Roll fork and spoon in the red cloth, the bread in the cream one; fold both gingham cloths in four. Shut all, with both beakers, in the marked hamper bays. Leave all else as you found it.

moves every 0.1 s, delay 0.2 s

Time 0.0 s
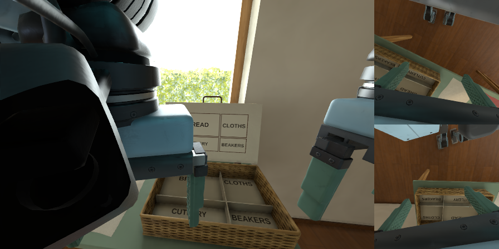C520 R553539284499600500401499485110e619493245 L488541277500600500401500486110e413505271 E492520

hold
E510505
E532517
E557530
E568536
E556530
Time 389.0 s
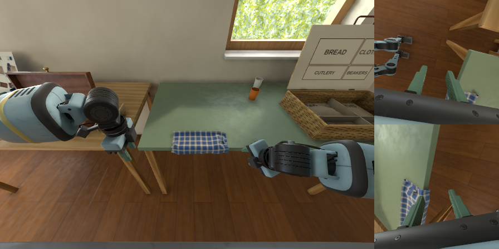C545 R563620324497583556542552426050e635559265 L449604316500600500500500600040e380546282 E500545

R492508502512506505500
R491509503512504505500
R491510503513503505500
R490509504513502504500
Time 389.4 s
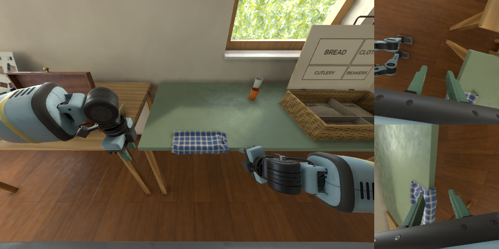C545 R560623325499572569530566431050e633564267 L450604317500600500500500600040e380546282 E500545

R490509503513502504500
R491509503513503505500
R491509503513503505500
R491509503514502505500
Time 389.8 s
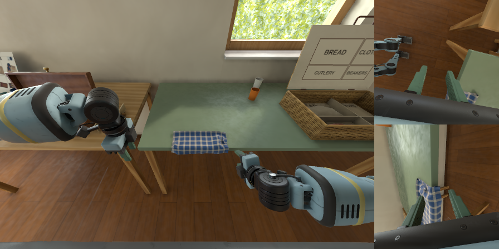C545 R556627327497558581522580444050e630573267 L449604317500600500500500600040e380546282 E500545

R490509502514502505500
R490509502513503505500e487520503
R491509502513503505500e485520504
R491509502513503505500
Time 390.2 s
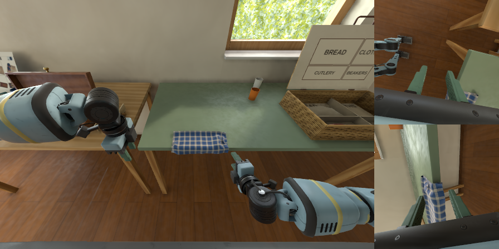C545 R551631328496541591514591460050e626582267 L449604317500600500500500600040e380546282 E500545

R491509501513502505500
R491508502513502504500
R493507501510502504500
R494505501508502503500
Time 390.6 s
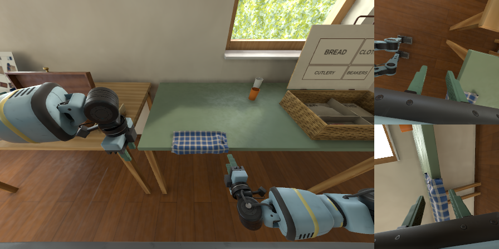C545 R547635328498522598505597478050e619591268 L450604316500600500500500600040e380546282 E500545

R497503500
hold
R501500500500500500500
hold
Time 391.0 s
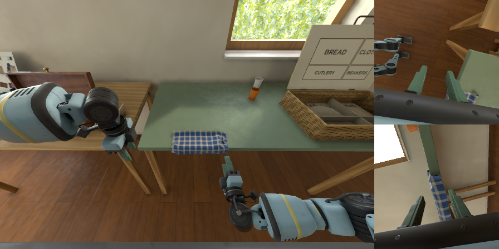C545 R545637328500510600500600490050e614597268 L449604316500600500500500600040e380546282 E500545

R500500501500500500510
R500501503501500500500
R501502505502500500500
R501504508503500500500
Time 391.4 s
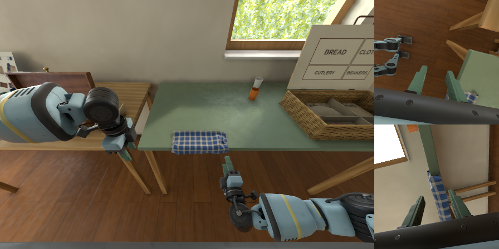C545 R545637329500510600500600490050e614597268 L449604316500600500500500600040e380546282 E500545

R501505510505500500500
R501505511505500500500
R502504511505500500500e494501505
R502502512
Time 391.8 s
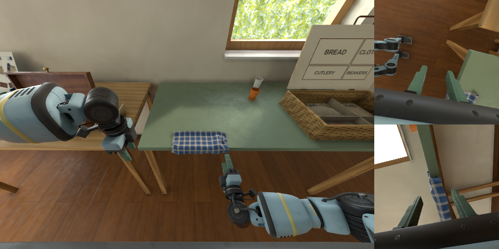C545 R545639332500505600500600495060e613598268 L449604316500600500500500600040e380546282 E500545

R501501512
R501501512500500500500
R501500512
R501500511
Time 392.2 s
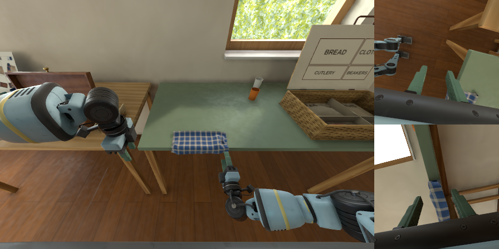C545 R546640337500500600500600500060e611598270 L449604316500600500500500600040e380546282 E500545

R500500508
R500500504
hold
hold
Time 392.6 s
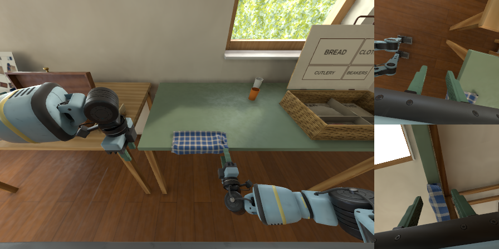C545 R546640341500500600500600500060e610598271 L449604316500600500500500600040e380546282 E500545

hold
R502499502
R503499504
R503498504
R503499504
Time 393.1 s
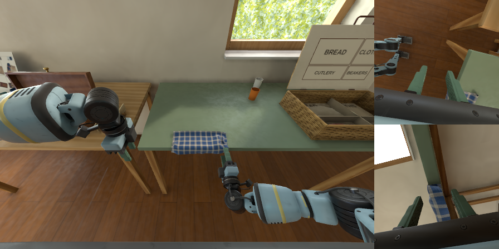C545 R547640342500500600500600500060e610598271 L450604316500600500500500600040e380546282 E500545

R503499505
R503498505
R503498503501500500500
hold
